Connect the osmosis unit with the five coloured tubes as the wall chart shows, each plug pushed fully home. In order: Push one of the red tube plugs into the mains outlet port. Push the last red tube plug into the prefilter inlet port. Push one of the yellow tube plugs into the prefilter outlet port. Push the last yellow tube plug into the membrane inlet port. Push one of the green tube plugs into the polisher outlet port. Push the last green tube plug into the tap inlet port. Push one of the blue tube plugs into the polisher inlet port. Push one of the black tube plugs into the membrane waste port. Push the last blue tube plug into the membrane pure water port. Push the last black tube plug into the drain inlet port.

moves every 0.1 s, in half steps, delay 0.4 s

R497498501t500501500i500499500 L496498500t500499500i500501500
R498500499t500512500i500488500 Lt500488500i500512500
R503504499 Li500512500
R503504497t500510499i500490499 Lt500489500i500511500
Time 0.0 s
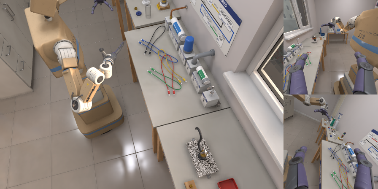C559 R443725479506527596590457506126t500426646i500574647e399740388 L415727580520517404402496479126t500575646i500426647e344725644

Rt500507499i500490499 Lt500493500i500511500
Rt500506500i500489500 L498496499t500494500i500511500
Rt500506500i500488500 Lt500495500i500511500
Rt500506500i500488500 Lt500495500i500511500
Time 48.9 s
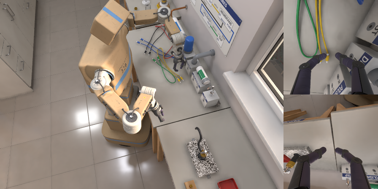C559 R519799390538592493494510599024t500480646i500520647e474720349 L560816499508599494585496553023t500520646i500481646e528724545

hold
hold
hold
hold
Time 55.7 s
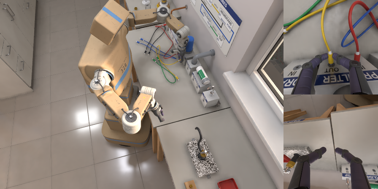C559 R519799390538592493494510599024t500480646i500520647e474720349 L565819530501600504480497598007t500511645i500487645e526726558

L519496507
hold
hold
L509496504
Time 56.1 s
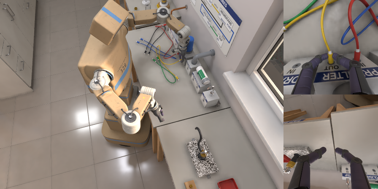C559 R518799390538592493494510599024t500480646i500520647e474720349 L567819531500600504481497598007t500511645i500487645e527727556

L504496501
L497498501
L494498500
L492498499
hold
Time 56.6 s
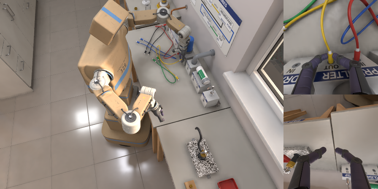C559 R518799390538592493494510599024t500480646i500520647e474720349 L567819531501600504481497598007t500511644i500487645e527727556

hold
L496496500
hold
hold
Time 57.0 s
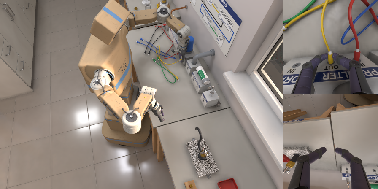C559 R519799390538592493494510599024t500480646i500520647e474720349 L566819531502600504480497598007t500511644i500487645e526726558

hold
L497496501
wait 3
Lt500469480i500545467
L496498500t500484492i500525488
L494498500t500501500i500501500
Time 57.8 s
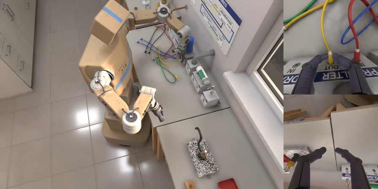C559 R519799390538592493494510599024t500480646i500520647e474720349 L566818531502600504480497598007t500511645i500487645e526726558

L494500498t500502500i500498500
L494500500t500504500i500496500
Lt500508500i500492500
Lt500510500i500491500
Lt500507501i500494501
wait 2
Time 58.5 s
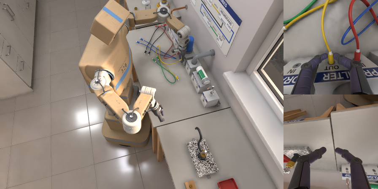C559 R519799390538592493494510599024t500480646i500520647e474720349 L566819530502600504480497598015t500515645i500484646e526727558

hold
L494488500
L488474498
L478460490499510497500e498468512
L471448480496526494500e493454523
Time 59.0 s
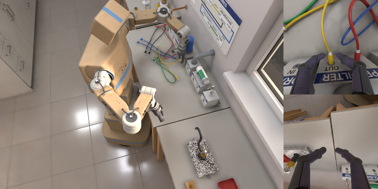C559 R519799390538592493494510599024t500480646i500520647e474720349 L566819530502600504480497598030t500524646i500476647e526727558

L468454466497544492500
L474470451497558490500t500499500i500502500
L481488439498566489500t500497499i500506498
L483500433500570489500t500488497i500518494
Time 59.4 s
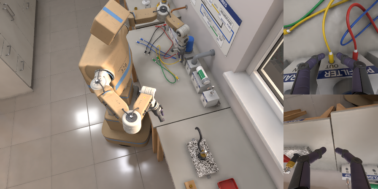C559 R519799390538592493494510599024t500480646i500520647e474720349 L563813529504600503486498599030t500524646i500477647e525720563

L485508432502570494500t500495499i500508498
L487514433503570499500t500489497i500515495
L486520437504570501500t500505502i500491503
L488526442503568503500e508508441
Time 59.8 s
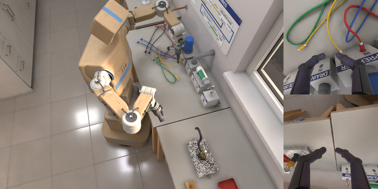C559 R519799390538592493494510599024t500480646i500520647e474720349 L559808519511599498523499597027t500522646i500478647e525717562

L490530447502564505500e507508438
L491532456502552505500
L492526469500534504500
L494516483499514502500
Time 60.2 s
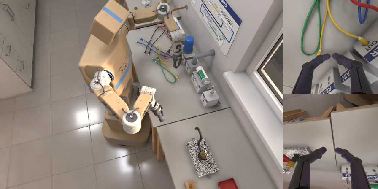C559 R519799390538592493494510599024t500480646i500520647e474720349 L556812503510599494573496568011t500515645i500488644e527718549

L496506494
L497500501
hold
hold
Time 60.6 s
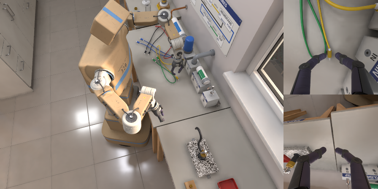C559 R519799390538592493494510599024t500480646i500520647e474720349 L554818495504600494591499542023t500520646i500480646e527721541

hold
hold
L499498502
hold
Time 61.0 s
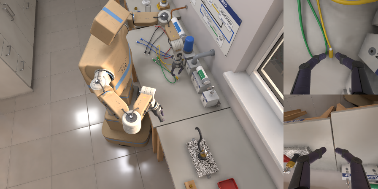C559 R519799390538592493494510599024t500480646i500520647e474720349 L554819494504600493592499540024t500520646i500480646e527722540

hold
L501496503
L509498504500502500500
L518502505502504501500
L518512505
L516518504500502500500
L509516504
L500510504
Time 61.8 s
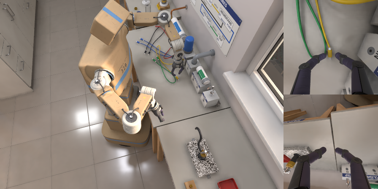C559 R519799390538592493494510599024t500480646i500520647e474720349 L556820494504600493592499539024t500520646i500480646e527722538

L491506501
L486504497
L486508497
L490510498
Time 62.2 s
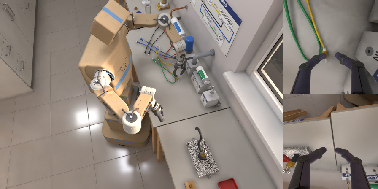C559 R519799390538592493494510599024t500480646i500520647e474720349 L559823494503600494592499538024t500520646i500480646e527725536

L502510505i500498502
L514508509i500497503
L514514509i500497503
L506522507i500498503
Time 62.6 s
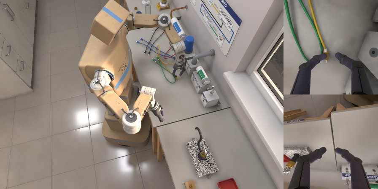C559 R518799390538592493494510599024t500480646i500520647e474720349 L557824494504600494592499538022t500520646i500482645e527726536

L497524503i500493505
L491520501t500495500i500496505
L489518502i500496505
Lt500495500i500497504
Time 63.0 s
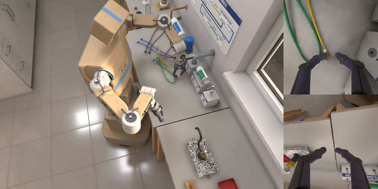C559 R519799390538592493494510599024t500480646i500520647e474720349 L559825494503600493592500538017t500520646i500487643e527727536

Lt500496500i500504500
Lt500495500i500504500
Lt500495500i500504500
Lt500495500i500504500
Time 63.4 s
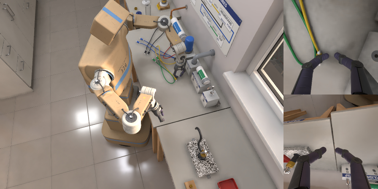C559 R519799390538592493494510599024t500480646i500520647e474720349 L559827494504600494592499538013t500517646i500487646e527728535

Lt500495500i500504500
Lt500495500i500504500
Lt500495500
Lt500495500
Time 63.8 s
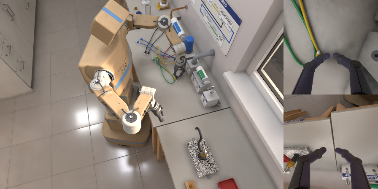C559 R519799390538592493494510599024t500480646i500520647e474720349 L559827494504600494592498538005t500513646i500491646e527728535

L493506502t500493497i500509496
Lt500480489i500529482
Lt500469479i500543465
Lt500467476i500546459
Li500545460
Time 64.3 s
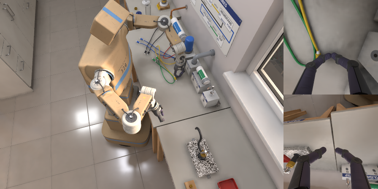C559 R519799390538592493494510599024t500480646i500520647e474720349 L559827494505600494592498538000t500508646i500494647e527728536

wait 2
L497496503
L495486502t500469477i500544461
L495476502t500478486i500534475
L493470502t500498497i500508494
L485470499500504500500t500513501i500486500
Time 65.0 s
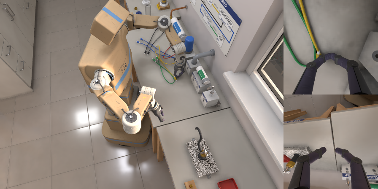C559 R519799390538592493494510599024t500480646i500520647e474720349 L559828494504600494592499538000t500506644i500496645e527728535

L478472496500506500500t500514501i500484501
L470480495500508500500t500511502
L468488494500508500500
L475494497500506500500
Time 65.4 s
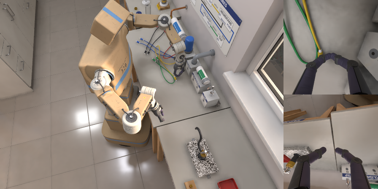C559 R519799390538592493494510599024t500480646i500520647e474720349 L558823494504600494593499538000t500508644i500496645e527724537

L484496498500504500500
hold
hold
hold
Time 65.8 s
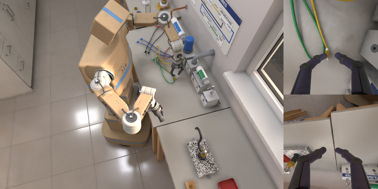C559 R519799390538592493494510599024t500480646i500520647e474720349 L553820493504600494594498533022t500520646i500482646e527722539

L494510498500504500500
L491524495500508500500
L493526495
L498520499
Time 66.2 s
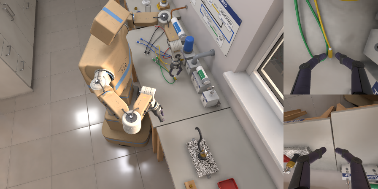C559 R519799390538592493494510599024t500480646i500520647e474720349 L551820492504600494595498531023t500520646i500481646e527722539

L507512505
L516502508
L522498510
L524498509
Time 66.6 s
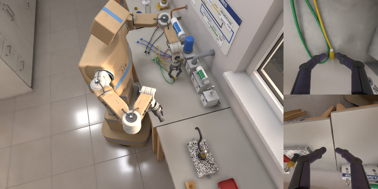C559 R519799390538592493494510599024t500480646i500520647e474720349 L550824491503600494596499528023t500520646i500481646e527725537

L515504506
L503510503
L495510502
L493506502
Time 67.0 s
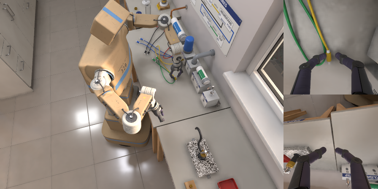C559 R519799390538592493494510599024t500480646i500520647e474720349 L554826493503600494596499528023t500520646i500481646e527726536

L493506502i500499501
hold
Lt500495500i500503501
Li500503501
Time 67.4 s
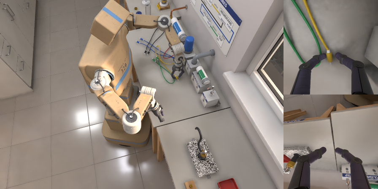C559 R519799390538592493494510599024t500480646i500520647e474720349 L555827493504600494596498528023t500521646i500481646e527727536

Lt500495500i500504501
Lt500495500i500504501
Lt500495500i500504500
Lt500495500i500505500
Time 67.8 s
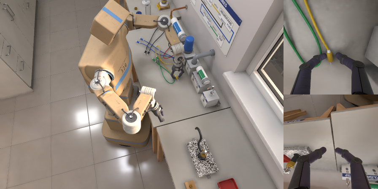C559 R519799390538592493494510599024t500480646i500520647e474720349 L555827493504600494596498528021t500519646i500482646e527728536

Lt500497500i500500501
Lt500487494i500519492
Lt500474485i500537477
Lt500466477i500548463
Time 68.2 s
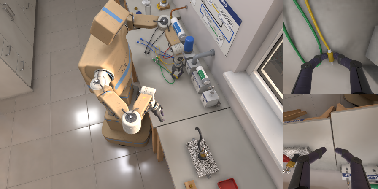C559 R519799390538592493494510599024t500480646i500520647e474720349 L555827493504600494596498528013t500514646i500485646e527728536

Li500546464
Li500546465
Lt500469479
Li500546466
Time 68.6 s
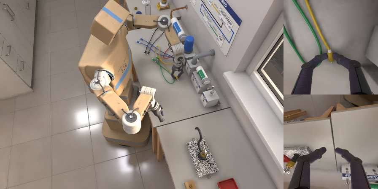C559 R519799390538592493494510599024t500480646i500520647e474720349 L555828493504600494596498528008t500511645i500487645e527728536

hold
L495496509
L493484519
L490464532499494497500
L486444548501486492500e500454556
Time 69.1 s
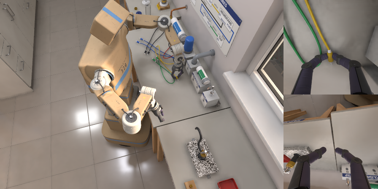C559 R519799390538592493494510599024t500480646i500520647e474720349 L555828493504600494596498528007t500510644i500487645e527728536

L480434569501476485500e494444577
L474432591500464478500
L470442606498460478500
L468452623498458478500
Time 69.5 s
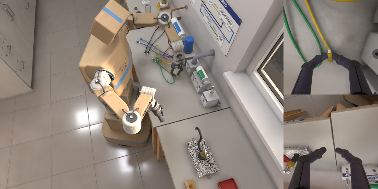C559 R519799390538592493494510599024t500480646i500520647e474720349 L553821499507600494594496533007t500510644i500487645e528722545

L467470626498458482500i500546465
L466478628498456484500e447494604
L466482628496456488500e435498602
L468484629497458492500e423506599
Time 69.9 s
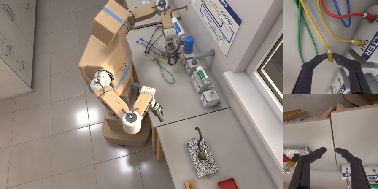C559 R519799390538592494494510599024t500480646i500520647e474720349 L549809521525597497579482558007t500510644i500487645e522713569

L466490633499458497500e416514592
L468496633501456503500
L470504630502456507500
L470512630505456510500
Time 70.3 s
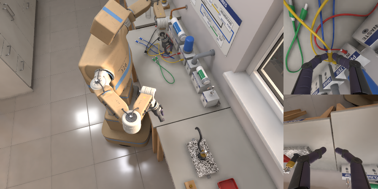C559 R519799390538592493494510599024t500480646i500520647e474720349 L543805546534594502558478579007t500510644i500487645e513712587

L471514626508456512500
L471516626511454515500
L477520622513454518500
L487524613515458516500
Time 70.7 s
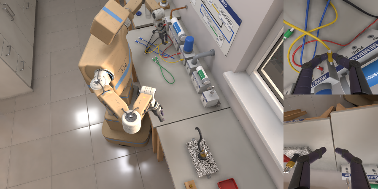C559 R519799391538592493494510599024t500480646i500520647e474720349 L536806578527595514526479594007t500510644i500487645e489719608

L507530588516464515500
L531538553513472511500
L542534525510482508500
L539518511
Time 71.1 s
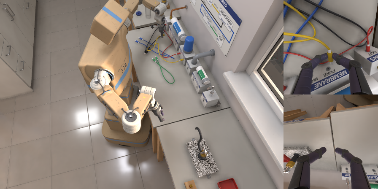C559 R519799391538592493494510599024t500480646i500520647e474720349 L531811605509596527497473596007t500510644i500487645e484722611

Re502498501 L526506504e526512482
L513500501
L504498501
hold
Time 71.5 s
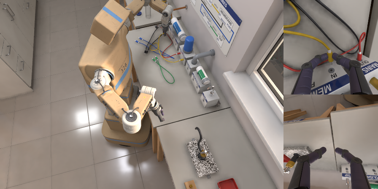C559 R519799391538592493494510599024t500480646i500520647e474720349 L539818613497594534485466593007t500510644i500487645e498722603

L499496497
hold
hold
hold
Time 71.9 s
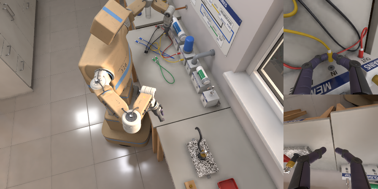C559 R519799391538592493494510599024t500480646i500520647e474719349 L541819614498594534485466593007t500510644i500487645e499724602

hold
hold
L498496495
hold
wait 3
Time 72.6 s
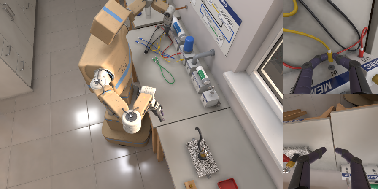C559 R519799391538592493494510599024t500480646i500520647e474720349 L541819614498594534485466593007t500510644i500487645e499724602

Lt500469480i500547464
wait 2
L504494501501502498500
L510494502501506496500
L512496502501504496500
L512496502
L510496502
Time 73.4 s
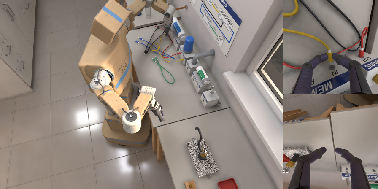C559 R519799391538592493494510599024t500480646i500520647e474720349 L541819613499594534485466593007t500510644i500487645e499724602

L506496500
hold
hold
L506496500501500498500
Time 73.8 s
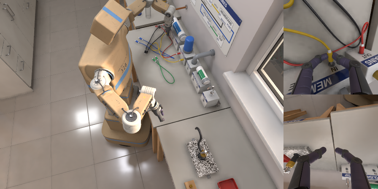C559 R519799391538592493494510599024t500480646i500520647e474720349 L544818614501594535486466593007t500510644i500487645e500724601

L510498502501500496500
L516496502
L521496502
L521496502
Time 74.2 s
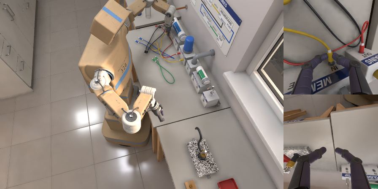C559 R519799391538592493494510599024t500480646i500520647e474720349 L545818614501594535486466593007t500510644i500487645e501724601

L523494500
L523496500500500496500t500469479i500546466
L523496500
L523496502
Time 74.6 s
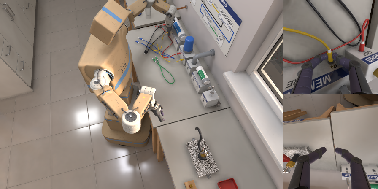C559 R518799390538592493494510599024t500480646i500520647e474720349 L546819615500594535486465593007t500510644i500487645e502724599

L523496502
hold
hold
hold
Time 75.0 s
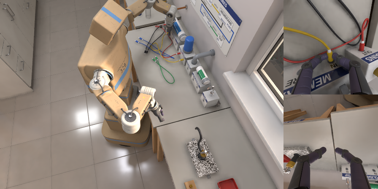C559 R518799390538592493494510599024t500480646i500520647e474720349 L547818615500594535486465593007t500510644i500487645e503724598

hold
hold
L510496497
L503496497
